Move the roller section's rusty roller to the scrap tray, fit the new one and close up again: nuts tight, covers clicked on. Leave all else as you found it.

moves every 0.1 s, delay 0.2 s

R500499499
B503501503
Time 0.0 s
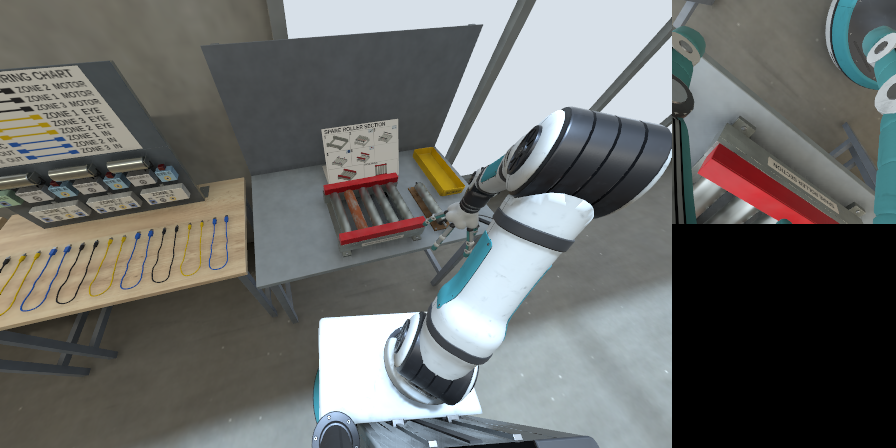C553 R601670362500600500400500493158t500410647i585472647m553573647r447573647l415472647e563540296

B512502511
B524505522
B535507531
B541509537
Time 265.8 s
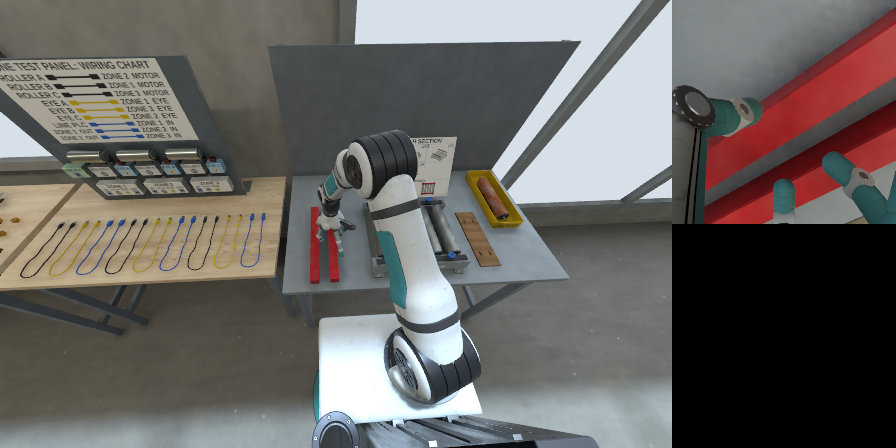C553 R492705383500600500400500493060t500462647i612464629m522531647r478531647l388463629e516564324

R501512499
R501505499
hold
hold
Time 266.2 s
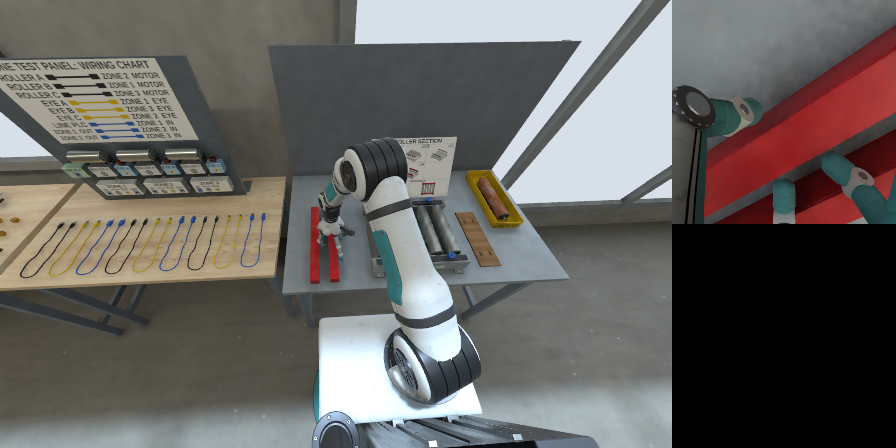C553 R492712383500600500400500493060t500462647i612464629m522531647r478531647l388463629e515568326

hold
Rt500503500m498498500r501498500
Rt500506500m496495500r503495500
Rt500509500m495492500r505493500
Rt500510500m494491500r506491500
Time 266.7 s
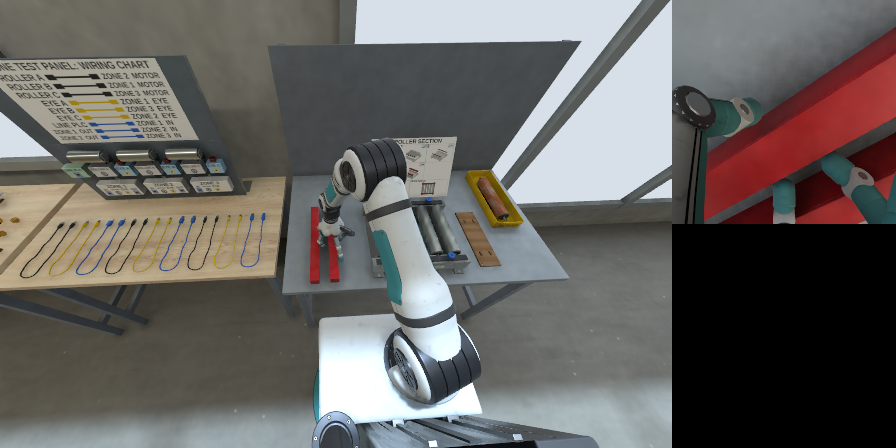C553 R492713383500600500400500493057t500464647i612464629m521530647r478530647l388463629e515568327

Rt500508500r507491500
Rt500500499m496495500r503496500
Rt500503498m498497498r501498498
Rt500517492i498500502m492489493r507490493l501500502
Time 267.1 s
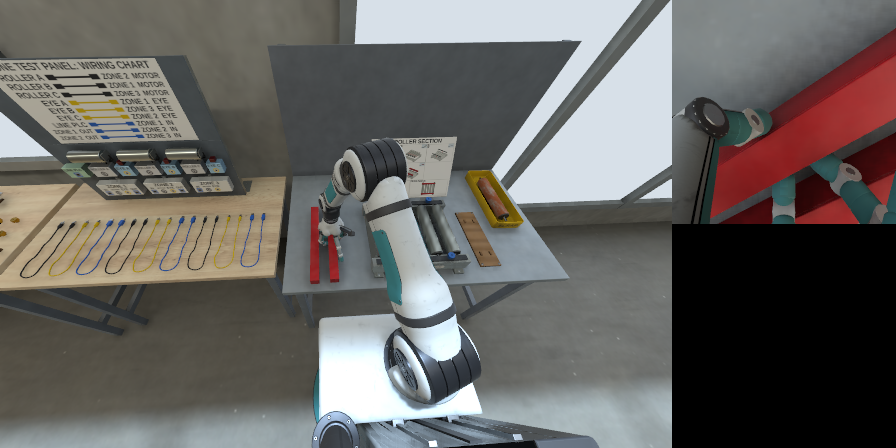C553 R492713383500600500400500493040t500472647i612464629m517523647r483523647l388463629e515568327

Rt500528484i496501503m487482487r512482488l503501503
Rt500532480i494502505m485477484r515478485l506502505
Rt500530481i494502505l506502505
Ri494502505m487477485r513478486l506502505
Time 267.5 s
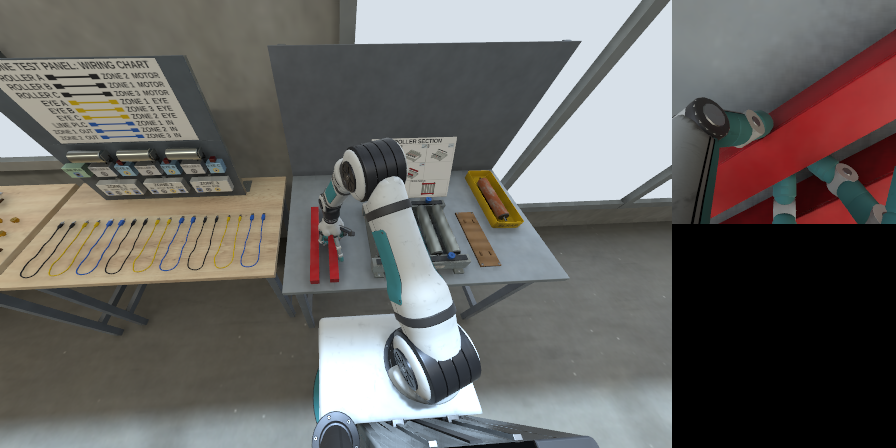C553 R492713383500600500400500493035t500474646i610464631m513521646r486521645l389464631e515568327

Ri494502505l506502505
Ri494502504m488476485l506502504
Ri494502504r512478486l506502504
R501495499i494502504l506502504
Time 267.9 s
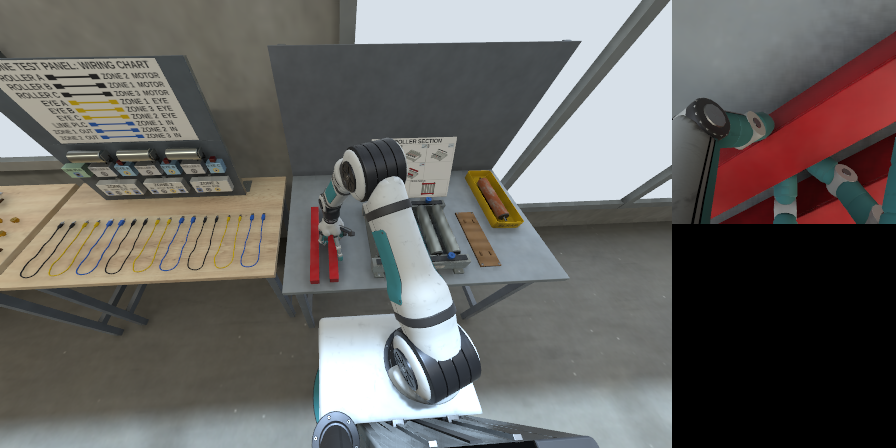C553 R492713383500600500400500493035t500475646i604466636m513521646r486521645l396466636e515568327

R501484499i493502504l506502504
R501470500i493502504m488476485l507502504
R501456500i493502503r511477486l507502504
R505448501
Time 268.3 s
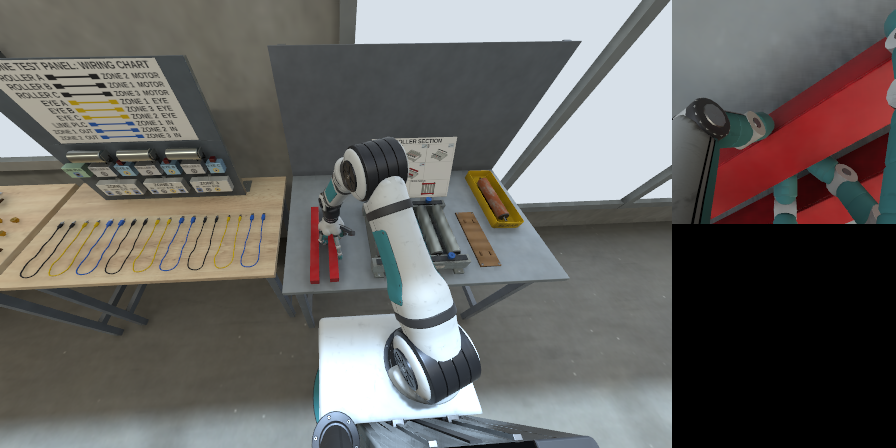C553 R492710383500600500400500493035t500475646i596469641m514521646r486521645l403468641e516566325

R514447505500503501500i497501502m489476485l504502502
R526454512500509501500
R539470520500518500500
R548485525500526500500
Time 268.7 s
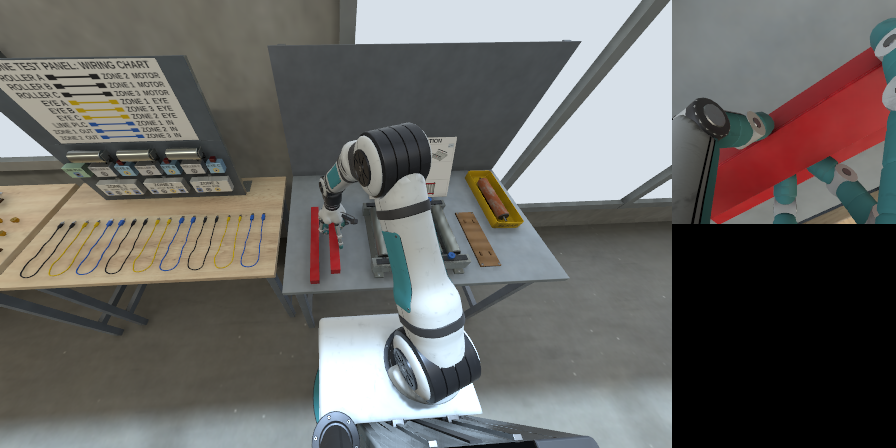C553 R496688385499600500400499496035t500475646i590471645m514521646r486521645l410471645e523553316

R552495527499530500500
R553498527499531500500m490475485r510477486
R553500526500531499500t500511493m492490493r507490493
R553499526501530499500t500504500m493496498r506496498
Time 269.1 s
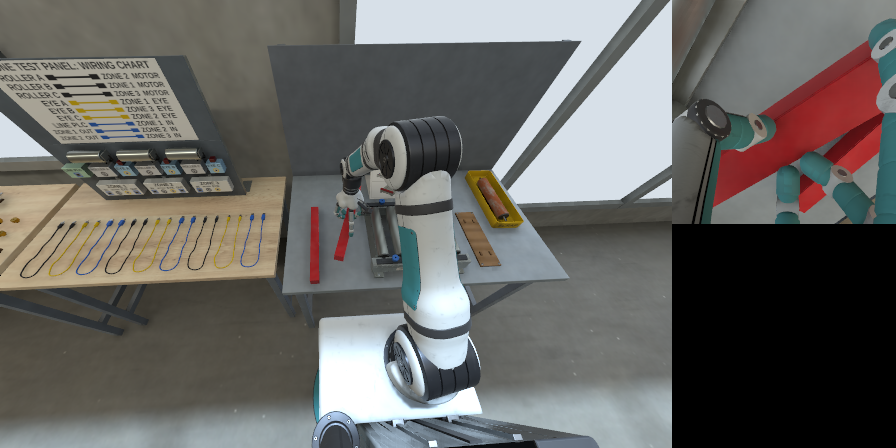C553 R513682394499600500404499528006t500491637i589471645m507509639r493510639l411471645e530553318

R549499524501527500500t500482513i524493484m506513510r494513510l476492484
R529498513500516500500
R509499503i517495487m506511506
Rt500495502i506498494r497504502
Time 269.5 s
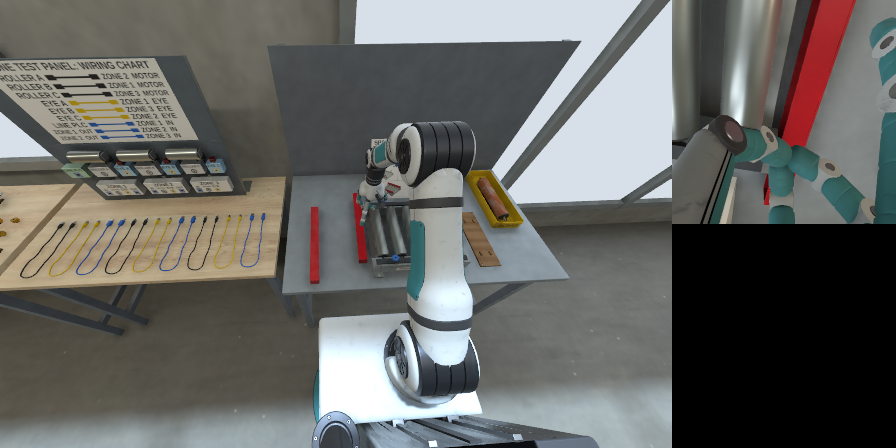C553 R536682407499600500428499569010t500487642i602467639m508510643r491511643l398467638e540559325

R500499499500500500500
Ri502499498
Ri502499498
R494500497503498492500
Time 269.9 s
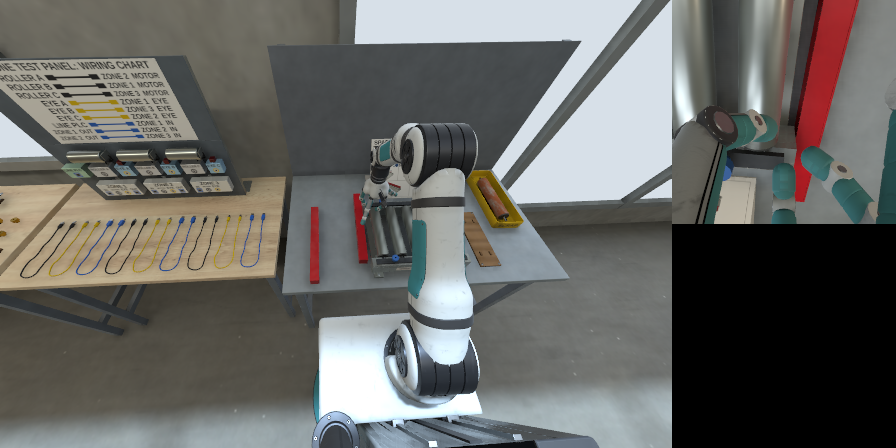C553 R537682407499600500429500570027t500478647i609465633m513518646r487517647l388464630e541559325

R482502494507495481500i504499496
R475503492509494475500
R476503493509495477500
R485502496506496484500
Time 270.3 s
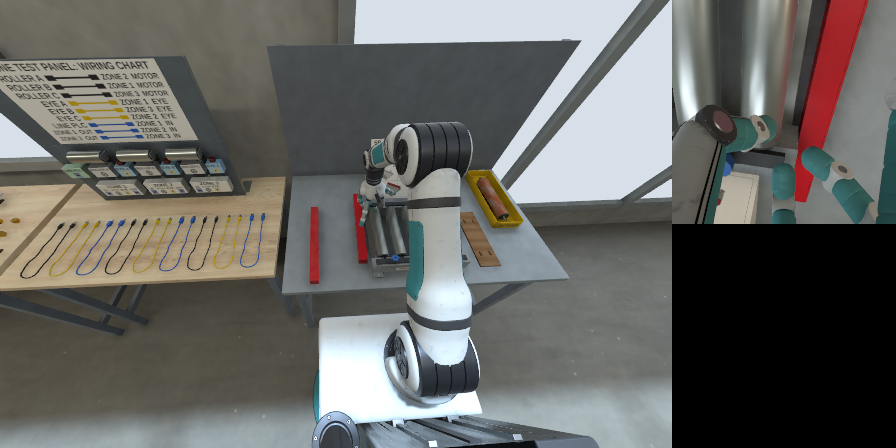C553 R532683406517598506426508567028t500478647i609465633m513518646r487518647l388464630e531557322

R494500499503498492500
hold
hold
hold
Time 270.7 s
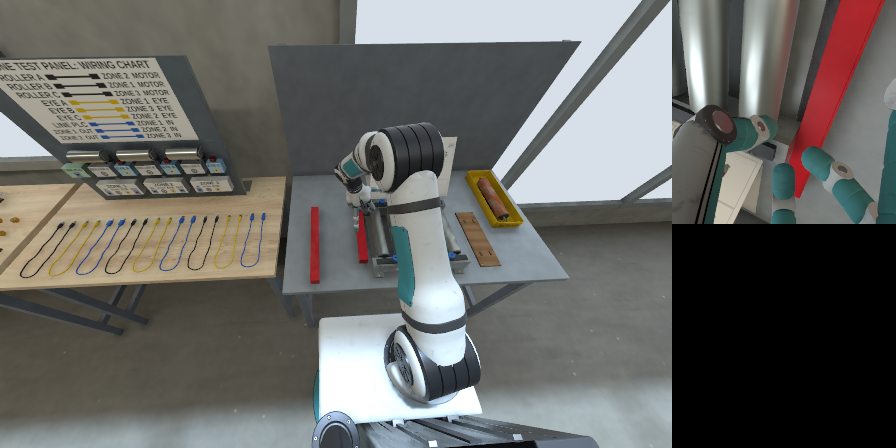C553 R528684405535592515426518565028t500478647i609465633m513518646r487518647l388464630e526558322

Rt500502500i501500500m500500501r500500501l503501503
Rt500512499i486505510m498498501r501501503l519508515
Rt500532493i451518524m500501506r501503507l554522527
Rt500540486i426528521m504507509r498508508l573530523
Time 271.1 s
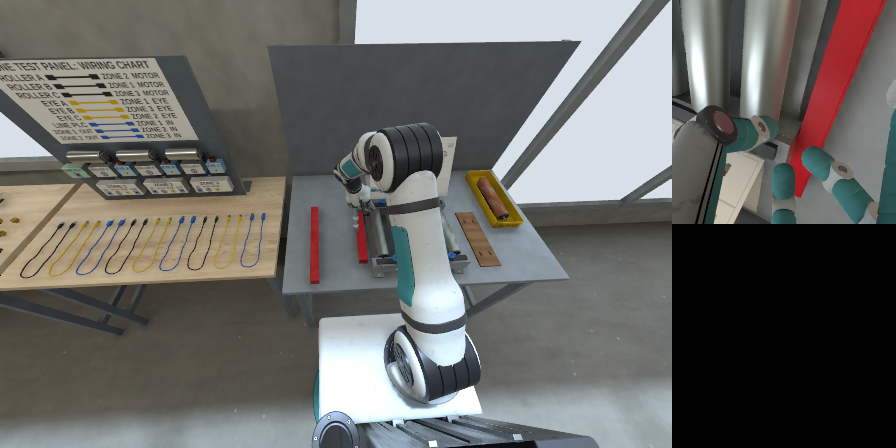C553 R528684405535592514426518565026t500482647i606466635m513518647r487518648l392466634e526558322

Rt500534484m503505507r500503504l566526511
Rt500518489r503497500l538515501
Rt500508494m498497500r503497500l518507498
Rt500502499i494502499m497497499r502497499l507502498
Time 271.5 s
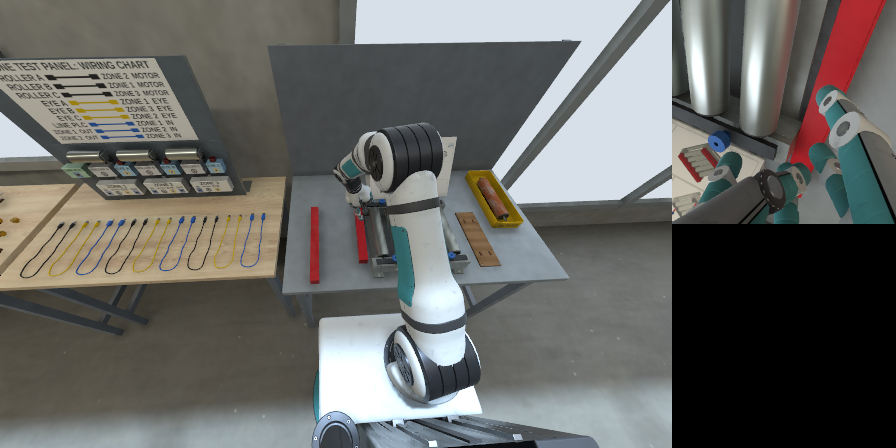C553 R528684405535593514426518565037t500523632i537492657m517524656r486523655l466495657e526558322

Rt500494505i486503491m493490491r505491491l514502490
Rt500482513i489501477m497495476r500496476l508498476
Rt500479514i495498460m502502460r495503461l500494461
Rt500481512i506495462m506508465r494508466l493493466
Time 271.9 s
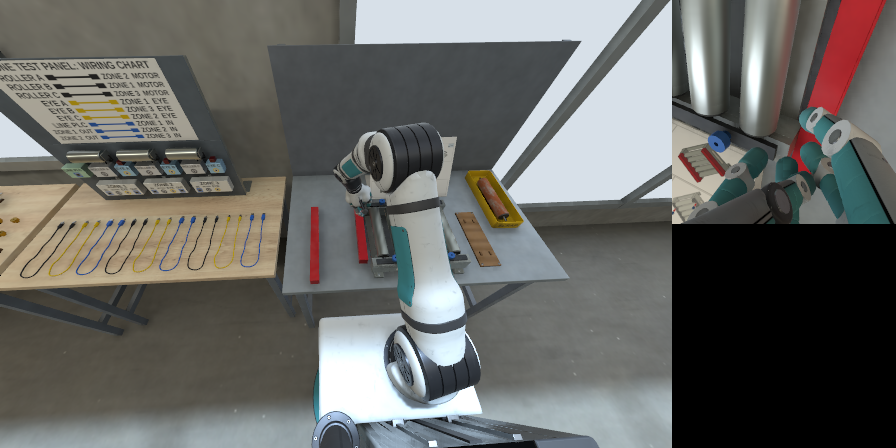C553 R528684405535593514426518565022t500522634i523496652m510515651r492515649l480499650e526558322

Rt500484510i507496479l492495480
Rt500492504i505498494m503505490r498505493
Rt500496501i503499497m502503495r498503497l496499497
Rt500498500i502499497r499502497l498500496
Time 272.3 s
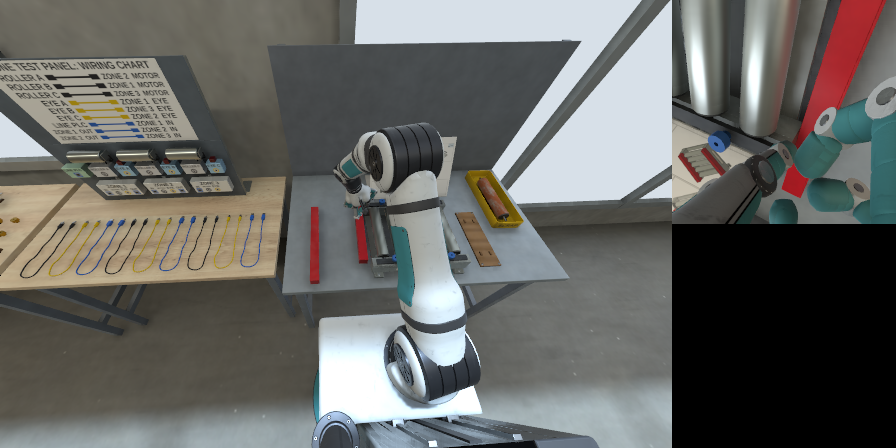C553 R528684405535593514426518565018t500502646i523492612m515519612r485520612l477492612e526558322

R501506499
R501519498
R502529498
R501534499
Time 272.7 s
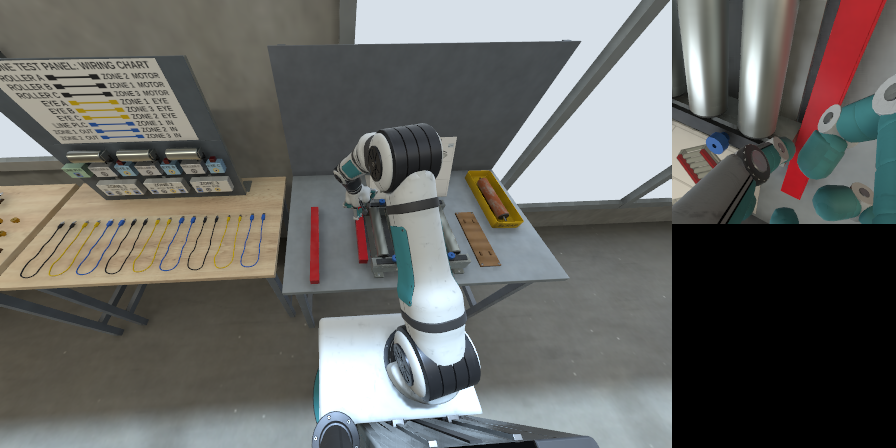C553 R528687405535593514426518565020t500500646i526492609m516522608r484522609l475492608e525560324

R501532499500500501500
R501528499
R502522499
R501518499
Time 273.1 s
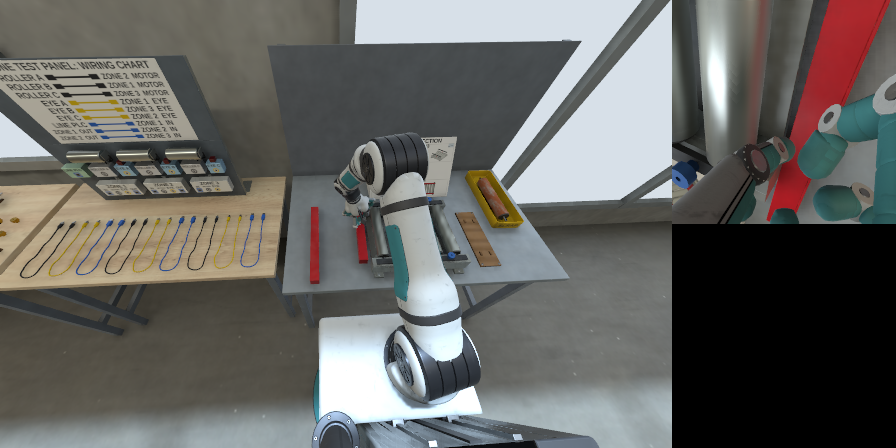C553 R528700405535593514426518565020t500500646i526491609m516522608r484522609l475492608e524566328

R501511499
R501504499
hold
hold
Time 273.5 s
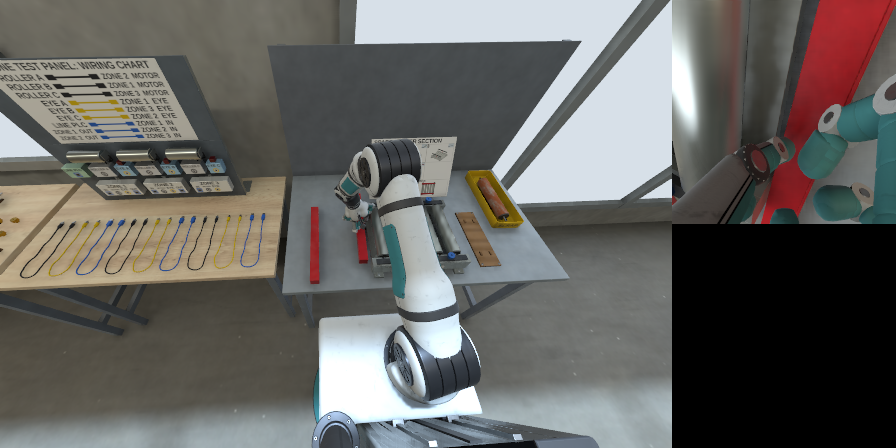C553 R528707405535593514426518565020t500500646i526491609m516522608r484522609l475492608e524571331

R502503500
R502506501
R502506501
R501503500
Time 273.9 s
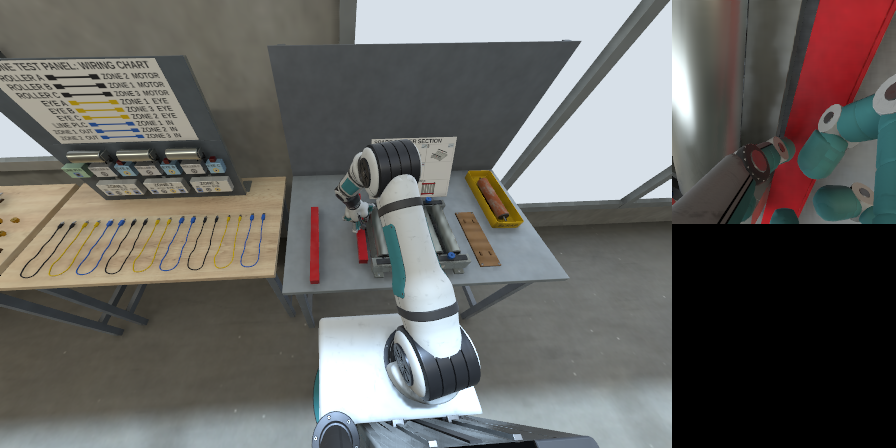C553 R528708405534593514426518565020t500500646i526491609m516522608r484522609l475492608e524571332

hold
hold
R500502499t500501500
R498502498
R496502498t500500501
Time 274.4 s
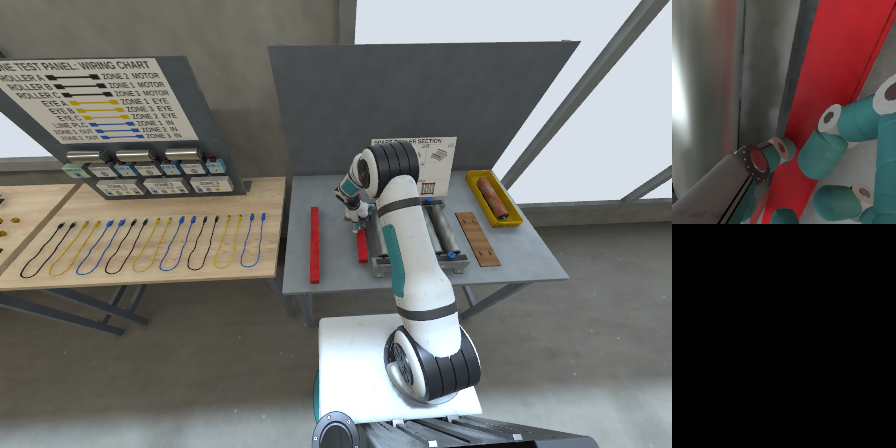C553 R528708406535593514426518565020t500500646i526491609m516522608r484522609l475492608e524573333

R493502498
R490503498
R487503498t500499500
R484503498t500499500
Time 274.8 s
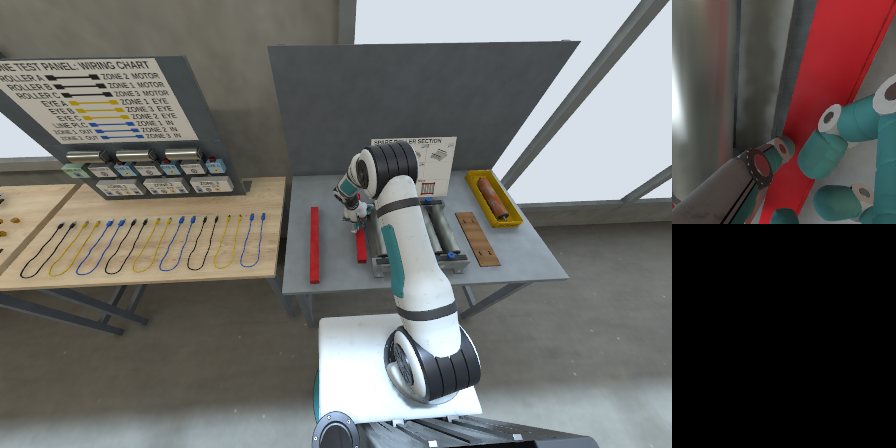C553 R526708406535593514426518565021t500499648i526491609m516522608r484522609l475492608e522573332

R482503498t500501500
R482503497t500504498
R481503497t500503498
R481503498t500503498
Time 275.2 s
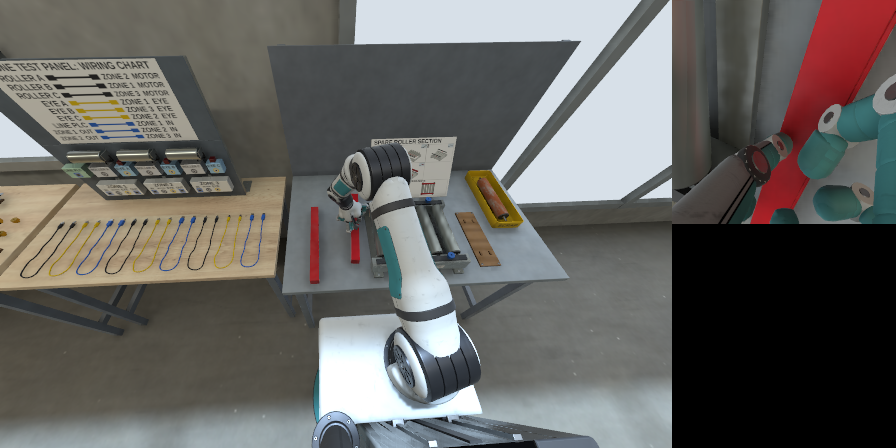C553 R520708406535593514426518565022t500496649i526491609m516522608r484522609l475492608e519574332

R481503498
R482503497t500503498
R483503498t500503498
R485503498t500503498
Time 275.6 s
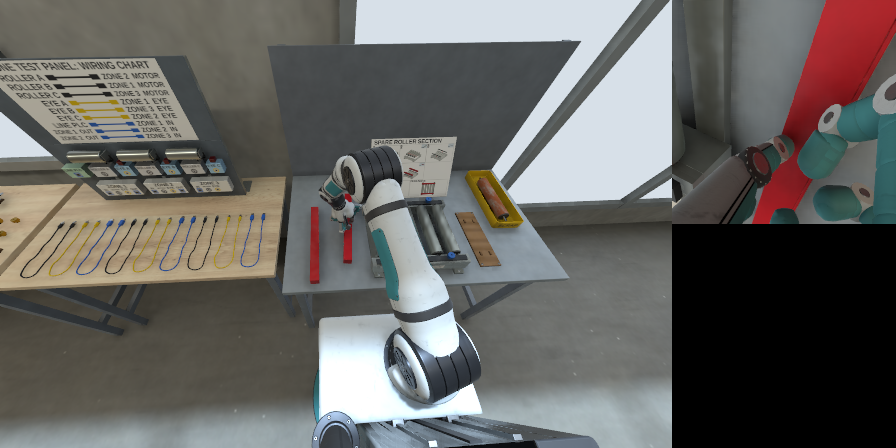C553 R512708405535593514426518565021t500499647i526491609m516522608r484522609l475492608e515575332

R489502498
R492502498
R495502498
hold
